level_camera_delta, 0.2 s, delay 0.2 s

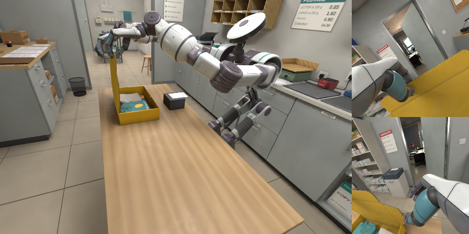R -448 240 1178, 28 71 -65, -92 -1 -40, 49, tips 21 23 153, 30 93 154, 6 93 154. L -301 184 876, -40 90 -17, 83 43 36, 0, tips 21 -49 152, 30 -67 154, 6 -68 154. Base. Camera 525, 4 52 86, 100 -7 0

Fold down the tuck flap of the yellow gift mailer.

R500500500500500500499t500500500i500500500 L507505503491500519500t502487496i500508497m500506497 B500500500
